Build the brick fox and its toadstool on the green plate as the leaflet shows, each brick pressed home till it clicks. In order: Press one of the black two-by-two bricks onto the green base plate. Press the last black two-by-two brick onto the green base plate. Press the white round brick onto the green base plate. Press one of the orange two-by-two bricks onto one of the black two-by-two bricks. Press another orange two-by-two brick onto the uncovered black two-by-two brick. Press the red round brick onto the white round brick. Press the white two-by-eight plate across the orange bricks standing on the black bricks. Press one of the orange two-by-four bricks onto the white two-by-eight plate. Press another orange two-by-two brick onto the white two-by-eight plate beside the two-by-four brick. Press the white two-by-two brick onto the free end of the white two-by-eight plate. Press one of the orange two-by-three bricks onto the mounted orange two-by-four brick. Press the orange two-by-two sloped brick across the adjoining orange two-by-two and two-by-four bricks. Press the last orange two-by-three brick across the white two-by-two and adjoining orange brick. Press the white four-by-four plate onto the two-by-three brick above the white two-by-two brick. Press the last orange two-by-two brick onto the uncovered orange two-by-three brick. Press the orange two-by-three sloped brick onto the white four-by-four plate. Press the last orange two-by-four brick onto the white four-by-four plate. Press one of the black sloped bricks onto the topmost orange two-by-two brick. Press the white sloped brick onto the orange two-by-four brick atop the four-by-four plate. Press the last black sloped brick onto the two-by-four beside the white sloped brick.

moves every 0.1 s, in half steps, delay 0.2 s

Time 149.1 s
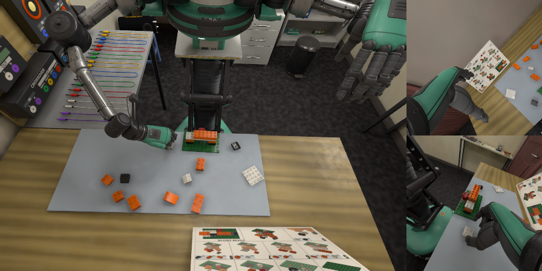C558 R468663348503597525599500490027t515518624i515576625m506544574r490540566l479539560e395586397 L571563326500600500528500596096t515512623i521394624m504394625r487393622l472396602e624570395

R501496508469500503500e477484529
R501510506478498500500
R499518504486498500500
R500518502
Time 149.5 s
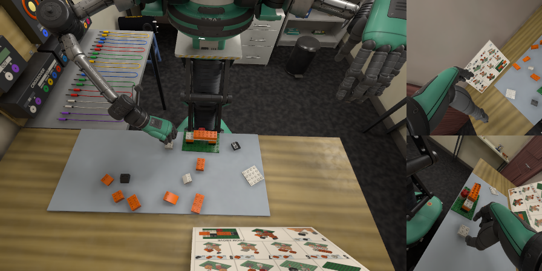C558 R468662349500600504599500490027t515518624i515576625m506544574r490540566l479539560e390582402 L571563326500600500528500596096t515512623i521394624m504394625r487393622l472396602e624570394

R500512502
R500506500
hold
R500500500
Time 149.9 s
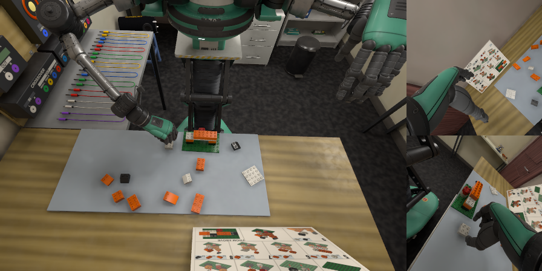C558 R468665349500600500600500490027t515518624i515576625m506544574r490540566l479539560e390583403 L571563326500600500528500596096t515512623i521394624m504394625r487393622l472396602e624570394

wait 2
Rt500499501i500501501m500500501
Rt500493502i501509502m499500511
Rt500482501i503518501m498514535
Rt500475499i507524499m498537547
Rt500477497i505517498m499558538
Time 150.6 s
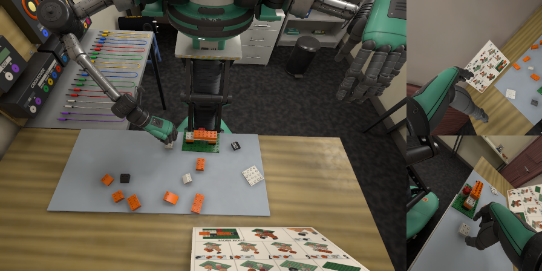C558 R468665349500600500600500490039t515511626i516585627m505544588r490540566l479539560e390583403 L571563326500600500528500596096t515512623i521394624m504394625r487393622l472396602e624570394

Ri506511498m502544517
Ri503506498m502526502
Ri502504499m502512499
hold
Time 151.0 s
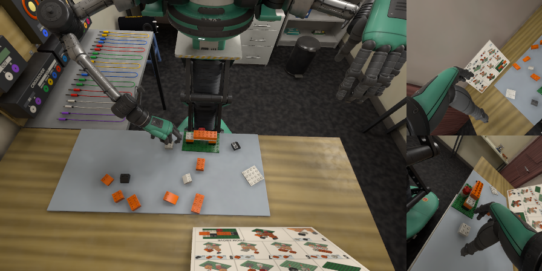C558 R468665349500600500600500490096t515489623i523604625m506599625r490540566l479539560e390583403 L571563326500600500528500596096t515512623i521394624m504394625r487393622l472396602e624570394

hold
R500502500t500508501i500492501m500495500
R502506498t500514501i500487501m500488500
R502508498t500516501i500485501m500487500
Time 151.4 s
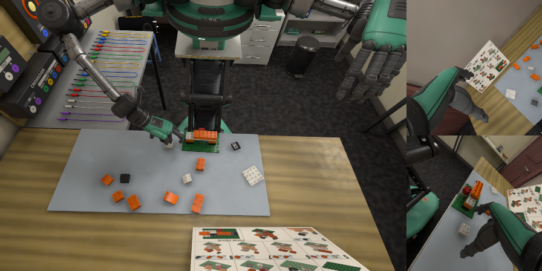C558 R468665349500600500600500490096t515488623i523606624m506606625r490540566l479539560e390583403 L571563326500600500528500596096t515512623i521394624m504394625r487393622l472396602e624570394

R504508501500498502500t500513500i500488500m500487500
R504508501t500513500i500488500m500488500
R502508500500498500500t500514500i500488500m500488500
R502508500500498500500t500507500i500489500m500488500
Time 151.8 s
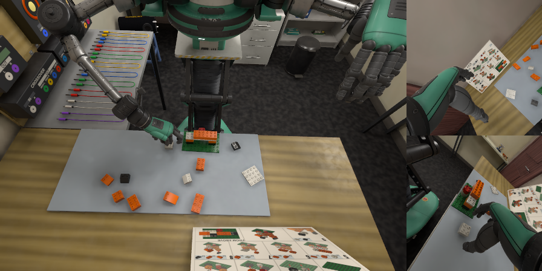C558 R468667349500600500600500491068t515506624i523588625m506590625r490540566l479539560e391584402 L571563326500600500528500596096t515512623i521394624m504394625r487393622l472396602e624570394

R502510498500496500500t500504500i500495500m500495500
R502518500t500502500i500497500m500495500
R502526500t500503500m500499500l500500499
R500530500t500501500m500498500
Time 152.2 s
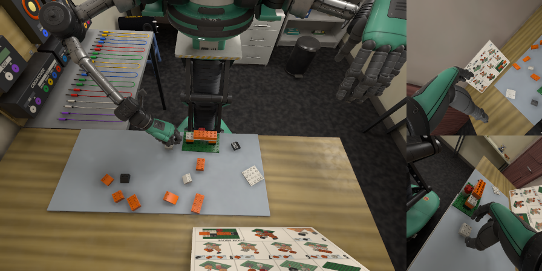C558 R469669348500600500600500493047t515516624i523577625m506578625r490540566l479539560e392586401 L571563326500600500528500596096t515512623i521394624m504394625r487393622l472396602e624570394

R500528500t500501500i500499500
R500524502t500506499i500496499m500496499r500500498l500501499
R500520500t500501500i501500500m500499500r499500500l500500501
R500514500t500499500i500501500r500500501l500500501
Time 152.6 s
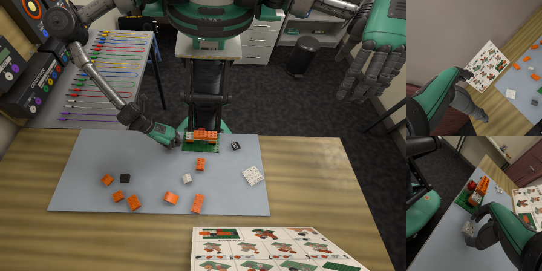C558 R469676348500600500600500493042t515519624i523575625m506576625r490540566l479539559e394588400 L571563326500600500528500596096t515512623i521394624m504394625r487393622l472396602e624570394

R500508500r500500501
Ri500501500
hold
hold
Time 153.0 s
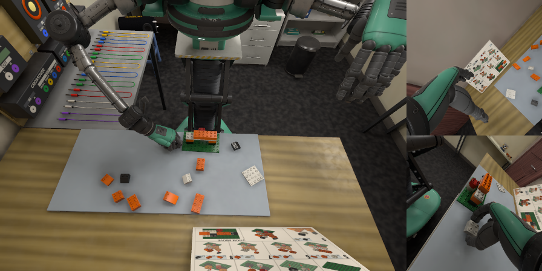C558 R469678348500600500600500493043t515518624i524576625m506575625r490540566l478539560e394589400 L571563326500600500528500596096t515512623i521394624m504394625r487393622l472396602e624570394

R500500500t500505500i500495500m500496500
R500502500
Rm500495500
Rt500504500i500495500m500496500
Rm500496500
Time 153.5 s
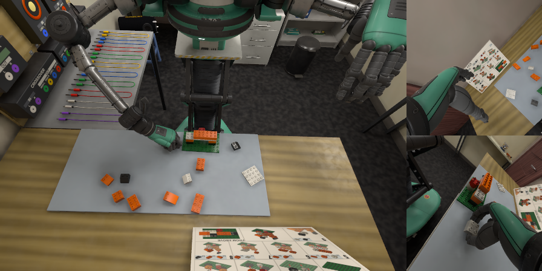C558 R469678348500600500600500493034t515522624i524571625m506571625r490540566l478539560e394590400 L571563326500600500528500596096t515512623i521394624m504394625r487393622l472396602e624570394

Rt500503500i500496500m500496500
Rt500499500i499500500m500495500
R500496500t500505499i500498499m500498499
R500490500t501515497i499493499m500495498r500500497l501501498
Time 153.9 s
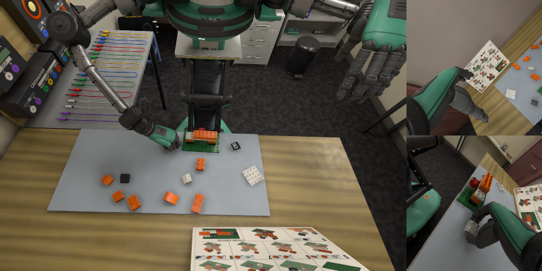C558 R469678348500600500600500493030t515523624i524568625m506568625r490540566l478539560e394590400 L571563326500600500528500596096t515512623i521394624m504394625r487393622l472396602e624570394

R500484500t502525493i499489497m500491496
R500484500t502525492i499488497m499489496r500500497l501500497
R500486500t502525492i499486496m499487495r500500497l501500497
R500488500r500500497
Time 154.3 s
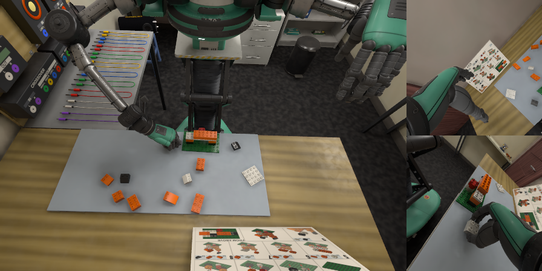C558 R469676348500600500600500493026t515526624i524567625m507567625r490540564l479540558e394589400 L571563326500600500528500596096t515512623i521394624m504394625r487393622l472396602e624570394

R500492500r500500497l500500498
R500496500t503525492i498487496r500500497l500500498
hold
R500498500r500501497l500501498
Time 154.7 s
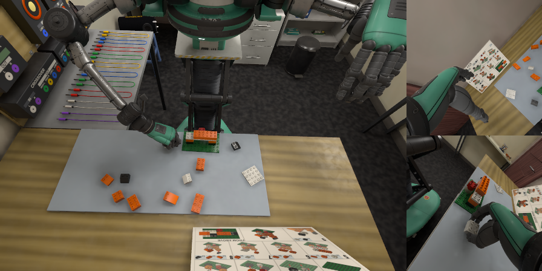C558 R469674348500600500600500493026t515526624i524566625m506567625r490540560l479540555e393588400 L571563326500600500528500596096t515512623i521394624m504394625r487393622l472396602e624570394

hold
hold
Rr499501499l500501498
R500496502
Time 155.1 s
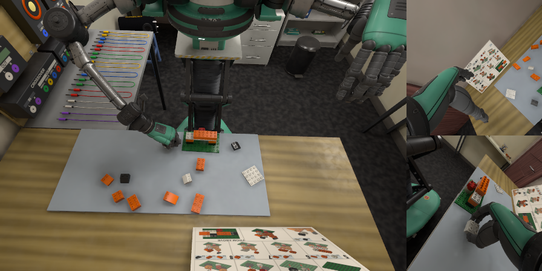C558 R469674348500600500600500493026t515526624i524567625m506567625r490541557l479541553e393588400 L571563326500600500528500596096t515512623i521394624m504394625r487393622l472396602e624570394

R502482502500504500500
R506466503500508500500r500501499e491478505
R510462504500516500500
R512468504500526500500
R514478504500534500500
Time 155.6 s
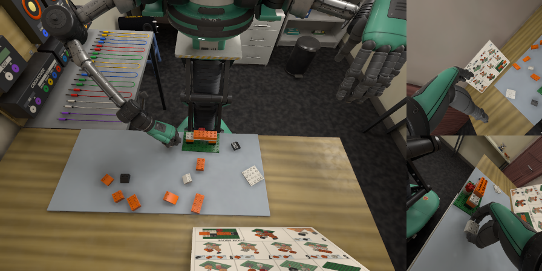C558 R470668349499600500599500487026t515526624i524567625m506567625r490542556l478541551e392584401 L571563326500600500528500596096t515512623i521394624m504394625r487393622l472396602e624570395

R514480502498538500500
R514484504498538498500
R515484506500540498500
R515486506500540500500
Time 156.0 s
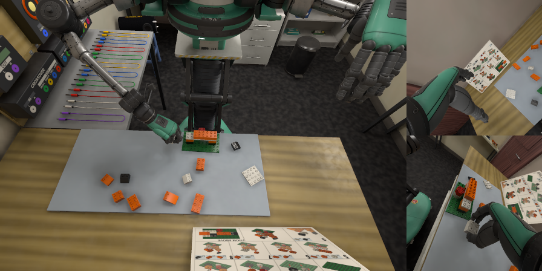C558 R472665349499600500594500466026t515526624i524567625m506567625r490542556l478541551e390582404 L571563326500600500528500596096t515512623i521394624m504394625r487393622l472396602e624570395

R517486507500540500500
R519486505500538500500
R519486505500538500500
R519486505498540500500
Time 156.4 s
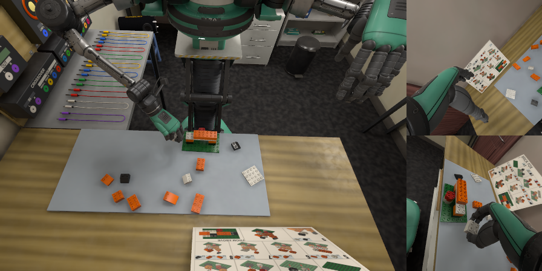C558 R476662351500600500581500441026t515526624i524567625m506567625r490542556l478541551e389584406 L571563326500600500528500596096t515512623i521394624m504394625r487393622l472396602e624570395

R519486505498540498500
R519486505498540498500
R519486505500540500500e515518482
R519488507500538500500e518518479
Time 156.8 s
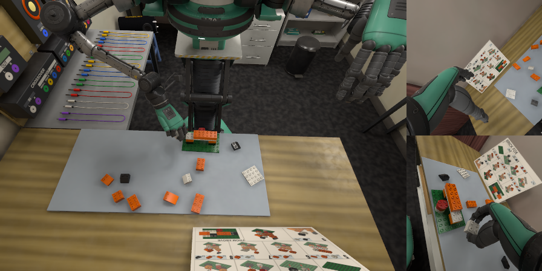C558 R480659352500600500558500419026t515526624i524567625m506567625r490542556l478541551e391588405 L571563326500600500528500596096t515512623i521394624m504394625r487393622l472396602e624570395

R517488505500538500500
R517492505500540500500
R517494507500538500500
R515498506500538500500
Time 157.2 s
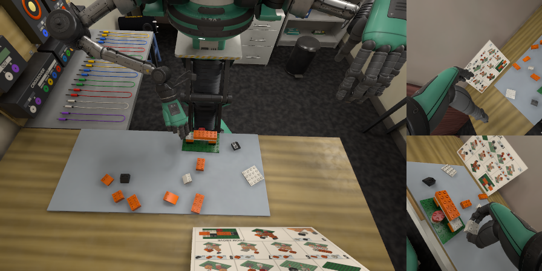C558 R484656353500600500533500406026t515526624i524567625m506567625r490542556l478541551e395593401 L571563326500600500528500596096t515512623i521394624m504394625r487393622l472396602e624570394

R513502506500538500500
R514508504500536500500
R512514504500530500500
R510522504500522500500e527522486
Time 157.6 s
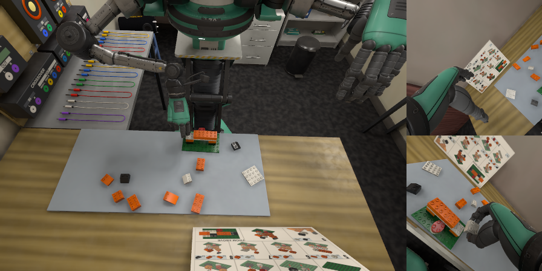C558 R487657354500600500506500400026t515526624i524567625m506567625r490542556l478541551e401599396 L571563326500600500528500596096t515512623i521394624m504394625r487393622l472396602e624570394

R508530503500514500500e520516491
R504526501
R502516502t504525492i498486496m500488496r500501499
R500506500
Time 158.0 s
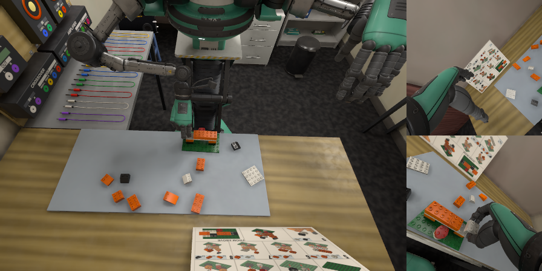C558 R488662355500600500495500400026t515526624i524567625m506567625r490542556l478541551e406603395 L571563326500600500528500596096t515512623i521394624m504394625r487393622l472396602e624570395

hold
R500500500
hold
hold
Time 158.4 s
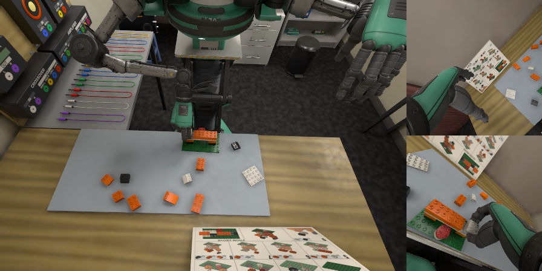C558 R488663355500600500495500400026t516526624i524566625m507566625r490543556l478541551e406604395 L571563326500600500528500596096t515512623i521394624m504394625r487393622l472396602e624570395

R508502501500500498500
R516506501501498494500
R512506500
R504506501
R500506500
R498506500
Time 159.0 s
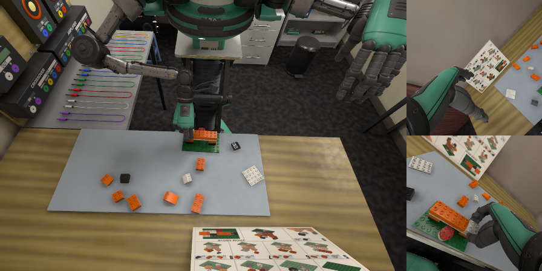C558 R491664355502600501496501400026t516526624i524566625m507566625r490543556l478541551e407604395 L571563326500600500528500596096t515512623i521394624m504394625r487393622l472396602e624570395

R498506498
R498508498
hold
hold
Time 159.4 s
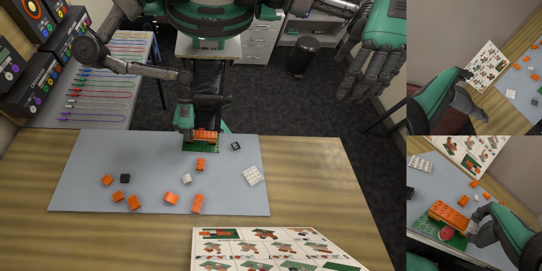C558 R491665355502600501496501400026t516525624i524566625m507566625r490543556l478541551e407605395 L571563327500600500528500596096t515512623i521394624m504394625r487393622l472396602e624570395

hold
R498510500t503528490i498486495
R498516500t503529490i498485495m499488495
R496520499
R496522499
hold
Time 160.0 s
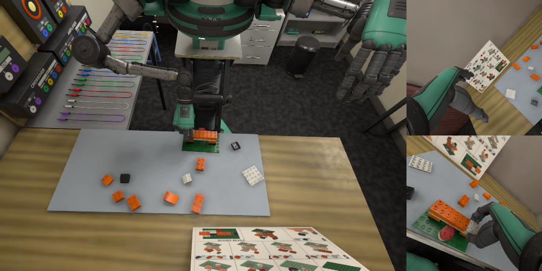C558 R491666355503600500496500400026t516525624i524566625m507566625r490543556l478541551e407605395 L571563327500600500528500596096t515512623i521394624m504394625r487393622l472396602e624570395

Rt502529490i498487496m499488495
hold
R496518501
Rt502523493i499490497m499491497
R496510499t501508498i500497499m500497499
R498504500t500499500i500501500m500501500
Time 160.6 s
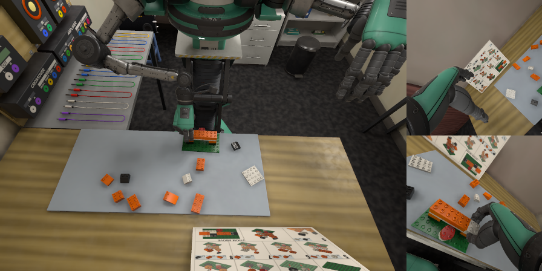C558 R491666355503600500496500400026t515525624i524566625m506566624r490543556l478541551e407605395 L571563327500600500528500596096t515512623i521394624m504394625r487393622l472396602e624570395

R498502500t500499500i500501500
R498500500t500498500i500502500m500502500
R498496500t500498500i500502500m500502500
R500492500t500495500i500506500m500506500r500499501l500499501
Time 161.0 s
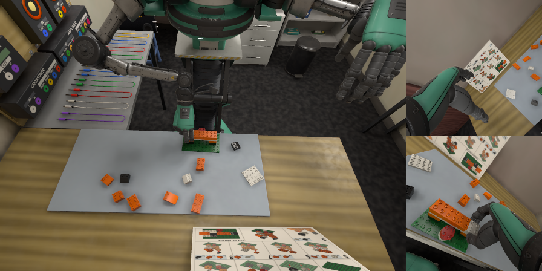C558 R490667354502600501496501400030t516522624i524567625m507567624r490543556l478541551e407605395 L571563326500600500528500596096t515512623i521394624m504394625r487393622l472396602e624570394

R498476498i500507501m500507501r500499502l501498503
R497460495500504500500r500498506l501498505
R488448484500514500500t500499500m500503501r500499504e498480486
R478446474500524500500i500501500
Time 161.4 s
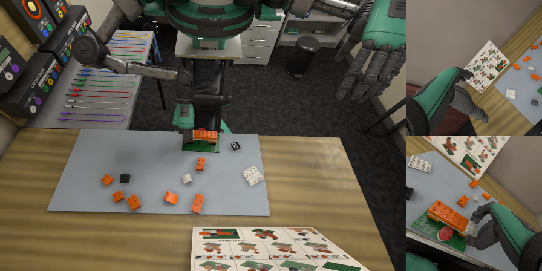C558 R490661354502600501493501400042t515517624i524575626m507574625r490541560l479539554e406604395 L571563326500600500528500596096t515512623i521394624m504394625r487393622l472396602e624570395

R466454458500532500500m500501500r500498503l500501503
R456468444500536500500r500498503l500500504
R445482428500536502500r500499503
R438494421500534502500r500500502
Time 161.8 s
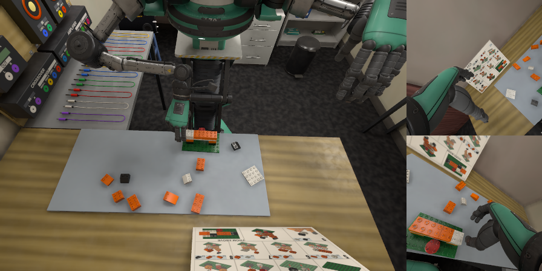C558 R483653346502600500474501404043t515517624i524575626m507575625r490539563l479540558e406601392 L571563326500600500528500596096t515512623i521394624m504394625r487393622l472396602e624570395

R434506418500532502500e499488492
R434512416500530500500r500501501
R434514416500528500500r500501501
R434516418500528502500r500501501
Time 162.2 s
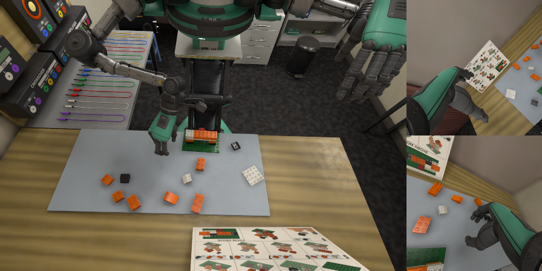C558 R470653328501600500452501412043t515517624i524575626m507576625r490539565l479539560e406599391 L571563326500600500528500596096t515512623i521394624m504394625r487393622l472396602e624570395

R434516418500528502500
R436516417500528502500
R436516419500530502500e531496473
R440520421498532502500e537496470
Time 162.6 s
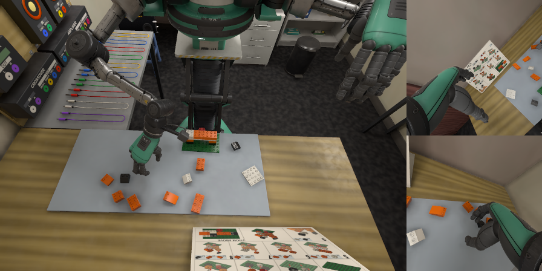C558 R455657309501600501433501426043t515517624i524575626m507576625r490540566l479539560e410599388 L571563326500600500528500596096t515512623i521394624m504394625r487393622l472396602e624570395

R446520431498532502500
R456522444500530502500
R468522458500520502500
R477524470498510502500
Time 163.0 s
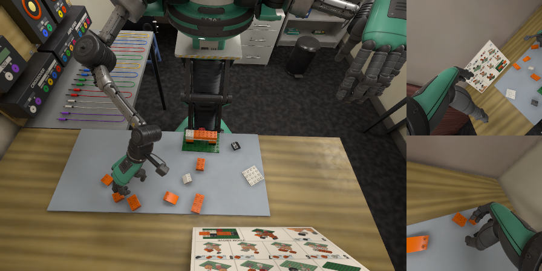C558 R445661296500600501419500441043t515517624i524575626m507576625r490540566l479539560e418599381 L571563326500600500528500596096t515512623i521394624m504394625r487393622l472396602e624570395

R486518484
R495512493
R498506498500500500500
hold
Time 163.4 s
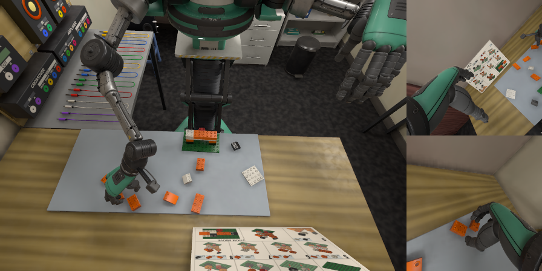C558 R441665291499600500417500445043t515517624i524575626m507576625r490540566l479539560e422600379 L571563326500600500528500596096t515512623i521394624m504394625r487393622l472396602e624570395

hold
hold
hold
R505524497500498500500
R507546493498494500500
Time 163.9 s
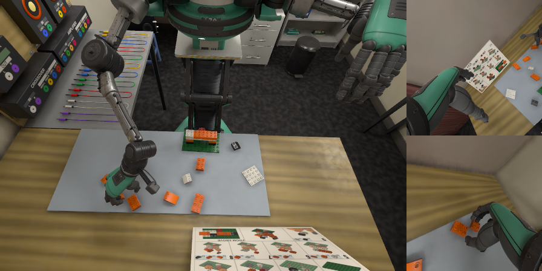C558 R441665291500600500417500445043t515517624i524575626m507576625r490540566l479539560e423600379 L571563326500600500528500596096t515512623i521394624m504394625r487393622l472396602e624570395

R505554493
R503544494
R502532498500500500500
R502520500
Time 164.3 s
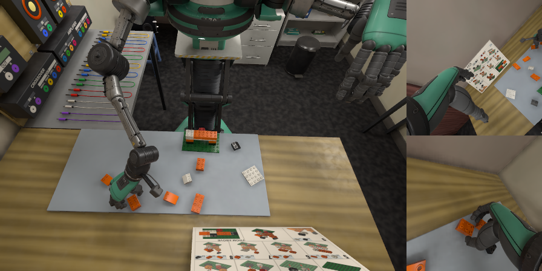C558 R442675290500600500418500443043t515517624i524575626m507576625r490540566l479539560e427603379 L571563326500600500528500596096t515512623i521394624m504394625r487393622l472396602e624570395

R498508500
hold
R500500500
hold
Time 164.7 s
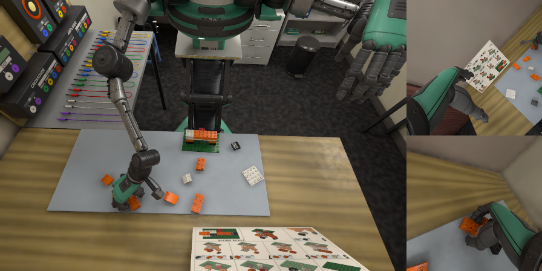C558 R442678290500600500418500443043t515517624i524575626m507576625r490540566l479539560e429604379 L571563326500600500528500596096t515512623i521394624m504394625r487393622l472396602e624570395

Rt500503500i500497500m500498500
Rt500505500i500494500m500495500
R500500500
Rt499504500i500494500m500495500
Rt499504500i500494500m500495500
Ri500494500m500495500
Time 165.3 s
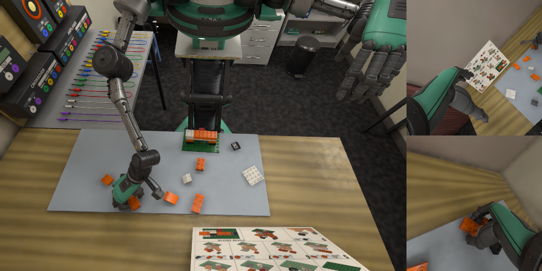C558 R442678290500600500418500443034t516522624i524570626m507571625r490540566l479539560e429604379 L571563326500600500528500596096t515512623i521394624m504394625r487393622l472396602e624570395

Rt500499500i500499500m500495500
Rt501504499i499497499m499499499
R502496500t501513497i499493498m499496498r500500498l500500498
R505480505500498500500t502522494i498489497m499493497r500500497l501500497
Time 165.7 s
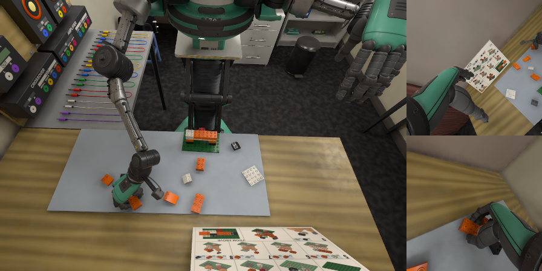C558 R442678290500600500418500443029t515522624i524566626m507566625r490540566l479539560e429604379 L571563326500600500528500596096t515512623i521394624m504394625r487393622l472396602e624570395

R513464510500496500500t502524494i498488497m500491497
R526454525500486500500i498487496m500490497r500500497l501501497e458484509
R542452539500476500500r500500497
R558456554500470500500l500500498
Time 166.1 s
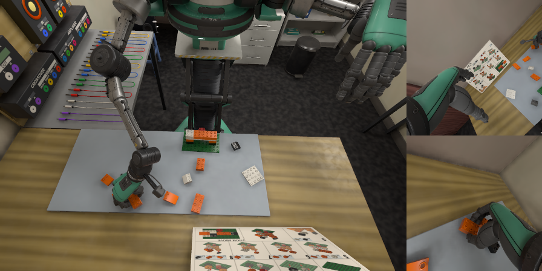C558 R444673291500600500419499441026t515525624i523566626m506567625r490540563l479539557e424602380 L571563326500600500528500596096t515512623i521394624m504394625r487393622l472396602e624570395

R571462562502468500500r500500497l500500498
R576468567502470500500
R578472569502472498500t502522493r500501497l500501498
R580476572502476498500e489498506
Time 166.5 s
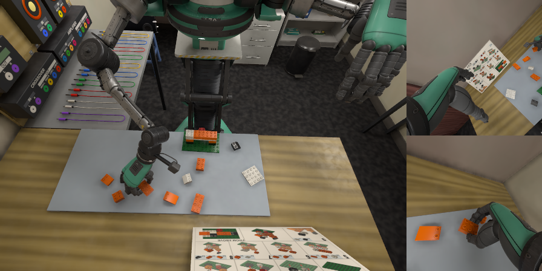C558 R457664303499600499434499425026t515525624i523565626m507566625r490540560l479540554e416601384 L571563326500600500528500596096t515512623i521394624m504394625r487393622l472396602e624570395

R580478572500478500500
R580478570500478500500r499501499l500501498
R582480570502476500500
R582480570502476500500
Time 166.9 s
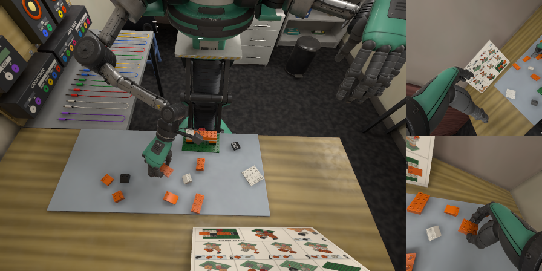C558 R473659318500600499448499415026t514525624i523565626m507566625r491541557l479541552e415602385 L571563326500600500528500596096t515512623i521394624m504394625r487393622l472396602e624570395

R580478572502478500500r500501499e522506489
R580480572500478500500e527504486
R580480570500476500500
R580486570502472500500
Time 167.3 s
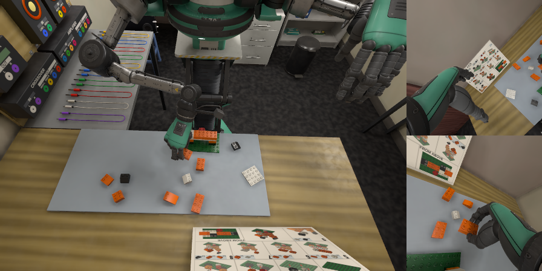C558 R492654334500600499465499406026t514525624i523565626m507566625r490542556l478542551e419603383 L571563326500600500528500596096t515512623i521394624m504394625r487393622l472396602e624570395

R578492569502470500500
R569500560500470500500
R559510550500470498500
R541520535500480498500e517506497
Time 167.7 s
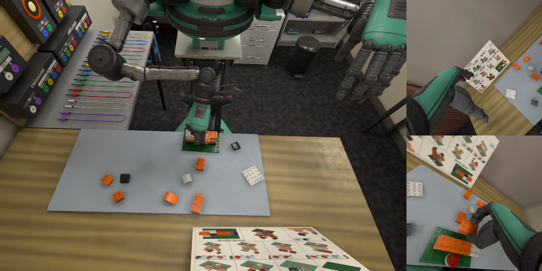C558 R508652348499600499485499401026t514525624i523565626m507566625r490542556l478542551e427606381 L571563326500600500528500596096t515512623i521394624m504394625r487393622l472396602e624570395

R526526525502490500500
R512522512500496500500
R505516505
hold
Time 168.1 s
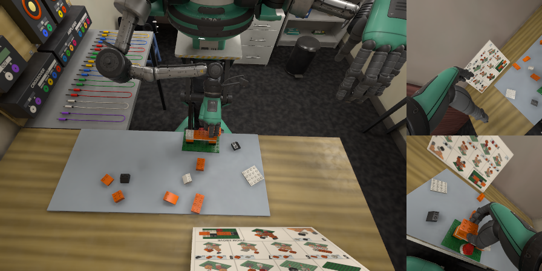C558 R515657354500600500495500400026t514525624i523565626m507566625r490542556l478542551e430608381 L571563326500600500528500596096t515512623i521394624m504394625r487393622l472396602e624570395

hold
hold
hold
hold
R498494500499500494500
